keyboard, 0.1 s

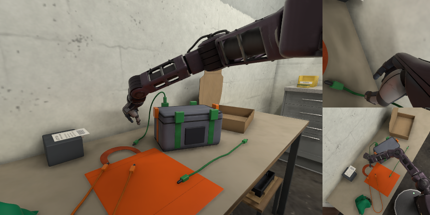R -112 215 660, 27 89 36, -78 -2 62, 17, tips 12 19 104, 13 59 105, 6 37 62, -8 33 56, -18 33 50. Base. Camera 314, 0 22 97, 100 -1 0

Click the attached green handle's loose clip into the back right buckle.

> a1 f7 s1 x1
